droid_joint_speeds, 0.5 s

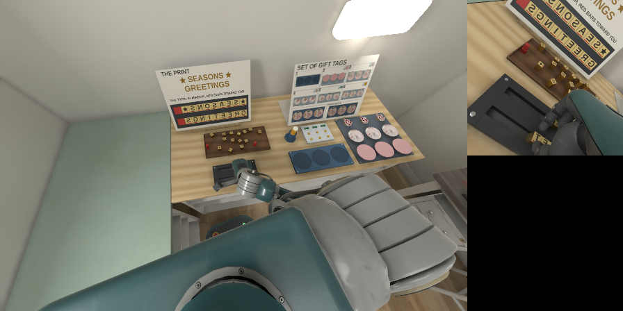R joints -14 36 -39 128 -15 -76 62, 321 -121 847, -1 -2 -100, 99 -16 -1, 8, tips 15 29 124, 16 60 126, 7 45 62, -10 43 56, -22 42 51. Torso joints 821. Base. Head -20 64. Camera 108 -25 1521, 41 -15 -90, -34 -94 0

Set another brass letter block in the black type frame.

[0.71, 0.34, -0.18, -0.30, 1.16, 0.65, -1.06, 0.82, 0.000, -0.007, 0.000, -0.002, 0.015, 0.000, 0.000, -0.003, 0.018, 0.000, -0.005, 0.015, 0.002, -0.005, 0.013, 0.000, 0.000, 0.000, 0.000, 0.00, 0.00]
